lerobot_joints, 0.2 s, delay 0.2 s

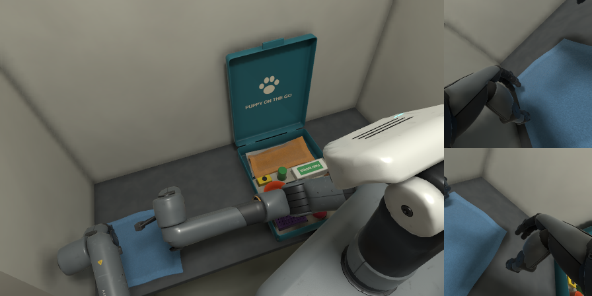R joints 38 0 -58 84 -4 -101 86, 533 94 123, -1 -1 -100, 93 -38 -1, 61, tips 16 8 124, 27 86 125, 6 86 124, -13 40 67. L joints 13 31 -10 95 36 -64 -10, 605 308 69, 2 5 -100, -92 40 0, 62, tips 17 -8 124, 27 -86 125, 6 -86 124, -13 -40 67. Torso joints 701. Base. Camera 59 194 930, 54 -36 -76, -64 -76 -9
{"right_j1.pos": 38.4, "right_j2.pos": -0.4, "right_j3.pos": -57.8, "right_j4.pos": 83.8, "right_j5.pos": -4.5, "right_j6.pos": -100.7, "right_j7.pos": 85.8, "right_grip.pos": 64, "right_thumb_x.pos": 16.4, "right_thumb_y.pos": 8.0, "right_thumb_z.pos": 123.5, "right_index_x.pos": 27.1, "right_index_y.pos": 85.7, "right_index_z.pos": 124.6, "right_middle_x.pos": 5.6, "right_middle_y.pos": 86.1, "right_middle_z.pos": 124.5, "right_ring_x.pos": -13.1, "right_ring_y.pos": 40.4, "right_ring_z.pos": 66.8, "left_j1.pos": 12.5, "left_j2.pos": 31.3, "left_j3.pos": -9.7, "left_j4.pos": 94.9, "left_j5.pos": 36.4, "left_j6.pos": -64.1, "left_j7.pos": -10.1, "left_grip.pos": 64, "left_thumb_x.pos": 16.6, "left_thumb_y.pos": -7.8, "left_thumb_z.pos": 123.8, "left_index_x.pos": 27.1, "left_index_y.pos": -85.8, "left_index_z.pos": 124.8, "left_middle_x.pos": 5.6, "left_middle_y.pos": -86.0, "left_middle_z.pos": 124.4, "left_ring_x.pos": -13.1, "left_ring_y.pos": -40.4, "left_ring_z.pos": 66.7, "t1.pos": 701.3, "forward.pos": 0.0, "left.pos": 0.0, "turn_left.pos": 0.0}

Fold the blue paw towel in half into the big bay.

{"right_j1.pos": 46.1, "right_j2.pos": -1.8, "right_j3.pos": -68.3, "right_j4.pos": 72.2, "right_j5.pos": 5.4, "right_j6.pos": -94.4, "right_j7.pos": 98.5, "right_grip.pos": 64, "right_thumb_x.pos": 16.5, "right_thumb_y.pos": 7.9, "right_thumb_z.pos": 123.5, "right_index_x.pos": 26.8, "right_index_y.pos": 86.0, "right_index_z.pos": 124.6, "right_middle_x.pos": 5.6, "right_middle_y.pos": 86.3, "right_middle_z.pos": 124.5, "right_ring_x.pos": -13.2, "right_ring_y.pos": 40.6, "right_ring_z.pos": 66.7, "left_j1.pos": 12.2, "left_j2.pos": 30.9, "left_j3.pos": -10.1, "left_j4.pos": 93.4, "left_j5.pos": 36.2, "left_j6.pos": -62.5, "left_j7.pos": -10.8, "left_grip.pos": 64, "left_thumb_x.pos": 16.8, "left_thumb_y.pos": -7.9, "left_thumb_z.pos": 123.8, "left_index_x.pos": 26.9, "left_index_y.pos": -86.4, "left_index_z.pos": 124.8, "left_middle_x.pos": 5.6, "left_middle_y.pos": -86.0, "left_middle_z.pos": 124.3, "left_ring_x.pos": -13.1, "left_ring_y.pos": -40.4, "left_ring_z.pos": 66.0, "t1.pos": 701.5, "forward.pos": 0.0, "left.pos": 0.0, "turn_left.pos": 0.0}
